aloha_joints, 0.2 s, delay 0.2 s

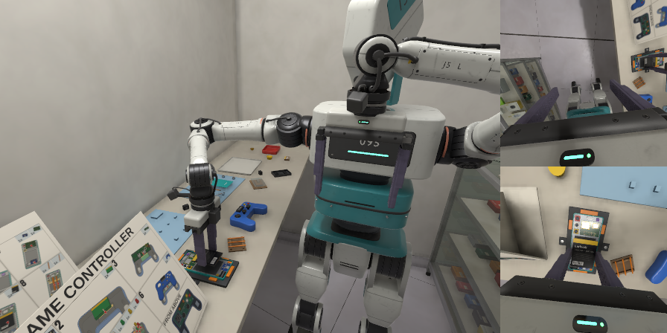R joints 57 83 -67 118 -97 84 -61, 360 -392 60, 0 1 -100, -100 -9 0, 58. L joints 125 10 -89 87 124 -98 80, 373 -15 348, 0 0 -100, 0 -100 0, 128. Torso joints 404. Base. Camera 901 -3 611, -84 -38 -38, -41 91 -1
[2.180, 0.166, -1.561, 1.513, 2.168, -1.706, 1.391, 1.00, 0.998, 1.441, -1.161, 2.051, -1.701, 1.459, -1.058, 0.45, 0.404, 0.000, 0.000, 0.000]

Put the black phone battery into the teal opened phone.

[2.179, 0.166, -1.562, 1.513, 2.167, -1.706, 1.391, 1.00, 1.024, 1.426, -1.271, 2.030, -1.744, 1.387, -1.053, 0.43, 0.404, 0.000, 0.000, 0.000]
